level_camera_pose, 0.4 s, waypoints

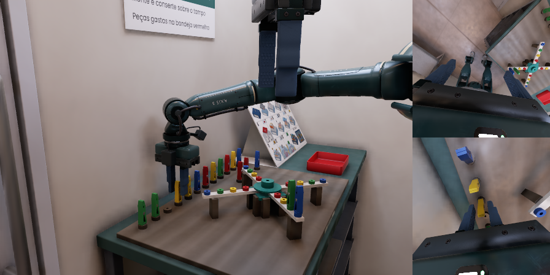R -78 329 807, 0 100 0, 85 0 -53, 28. L 82 25 398, 0 100 0, 1 0 100, 110. Base. Camera 387, 0 23 97, 100 1 0
R481582452500600500585500447028 L521506349500600500501500600110 B500500500

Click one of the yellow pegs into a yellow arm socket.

R481582452500600500585500447000
